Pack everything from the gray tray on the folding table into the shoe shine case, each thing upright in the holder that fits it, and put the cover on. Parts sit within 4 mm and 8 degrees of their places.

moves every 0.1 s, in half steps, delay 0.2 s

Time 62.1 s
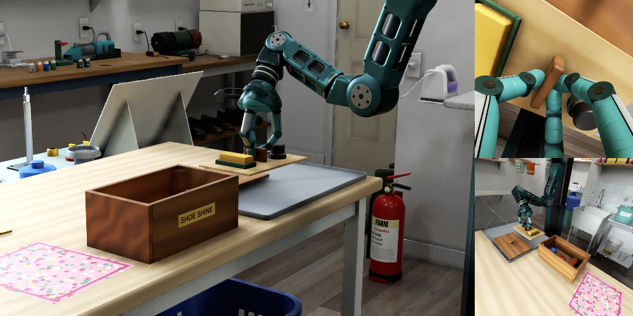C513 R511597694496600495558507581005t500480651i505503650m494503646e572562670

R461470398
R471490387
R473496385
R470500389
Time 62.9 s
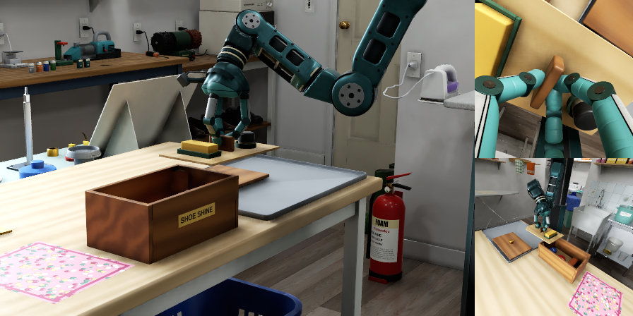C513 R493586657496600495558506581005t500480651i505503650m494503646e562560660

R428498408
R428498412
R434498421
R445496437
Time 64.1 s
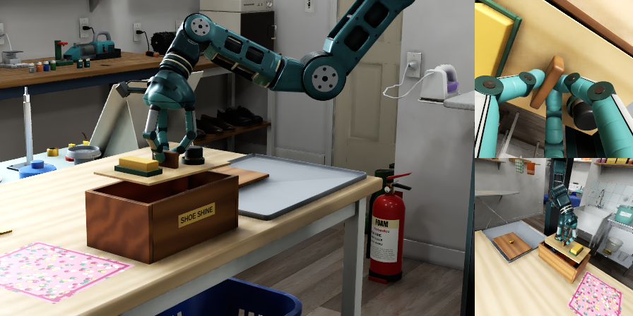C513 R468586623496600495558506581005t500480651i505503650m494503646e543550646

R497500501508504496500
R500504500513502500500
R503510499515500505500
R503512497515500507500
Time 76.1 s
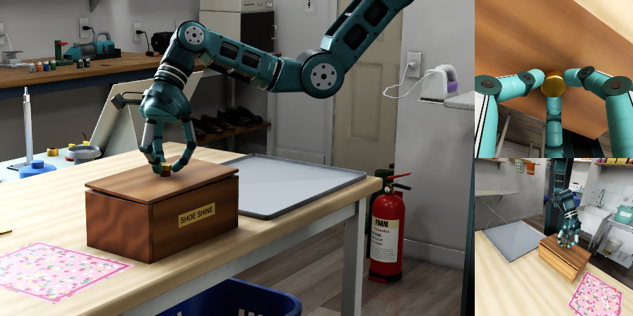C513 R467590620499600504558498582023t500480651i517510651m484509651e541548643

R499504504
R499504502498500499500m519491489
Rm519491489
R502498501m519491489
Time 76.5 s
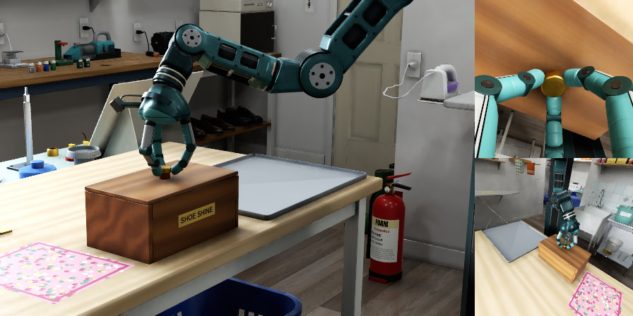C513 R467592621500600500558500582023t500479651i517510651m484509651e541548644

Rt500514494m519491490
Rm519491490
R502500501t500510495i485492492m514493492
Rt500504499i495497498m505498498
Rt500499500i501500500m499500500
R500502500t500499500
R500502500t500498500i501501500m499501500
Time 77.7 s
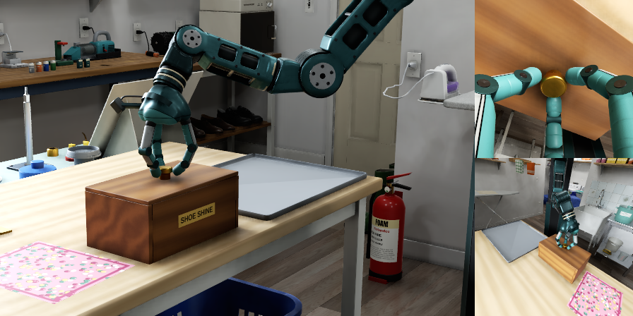C513 R467592621500600500558500582032t500475652i521512651m480512651e541548644

R500496500t500497501i504502501m495503501
R500482500t500491501i508504501m492505501
R500460500t500486500i512507500m488507500
R506434502t500487500i511507500m488507500
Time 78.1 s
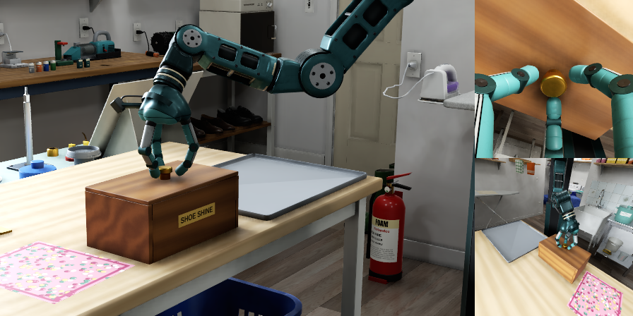C513 R467592621500600500558500582041t500471653i525514652m475514652e541548644

R513416504
R535418510m496502500
R552436514
R555464512
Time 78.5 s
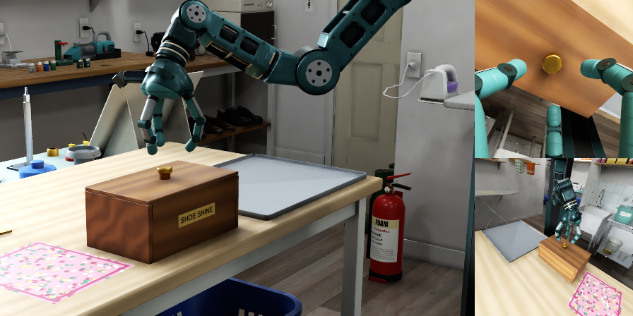C513 R469578621499600500558500582068t500457653i536521652m463521652e539547644

R543484510
R525496506
hold
hold
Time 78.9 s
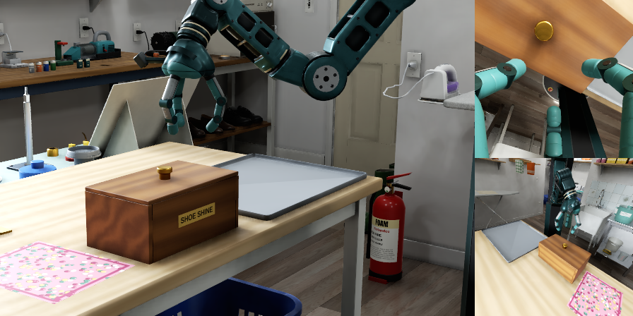C513 R479571624499600500558501582069t500457653i537521652m463521652e543550645

hold
hold
hold
hold
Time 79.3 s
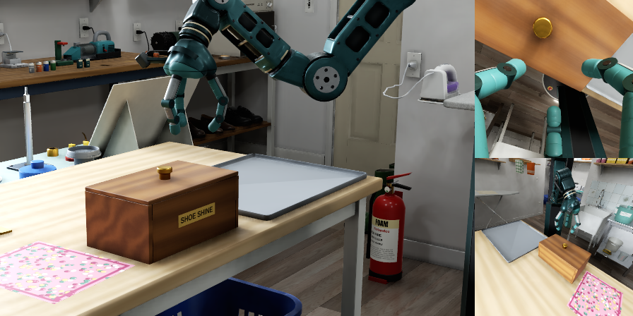C513 R479571624500600500558500582069t500457653i537521652m463521652e543550645

hold
hold
hold
hold
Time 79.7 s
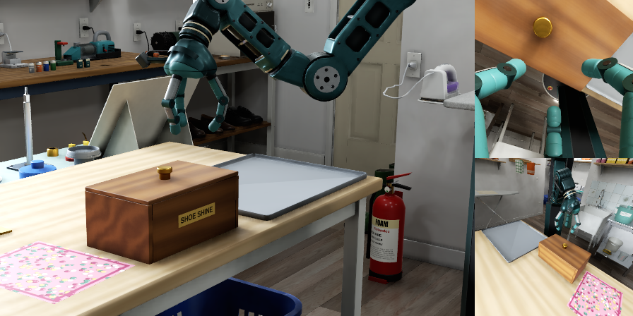C513 R479571624500600500558500582069t500457653i537521652m463521652e543550645

hold
hold
hold
hold
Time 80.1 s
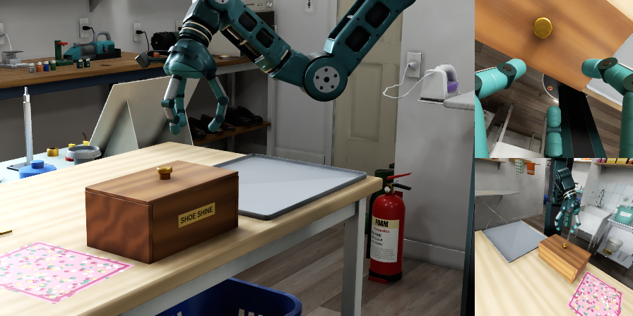C513 R479571624500600500558500582069t500457653i537521652m463521652e543550645

done
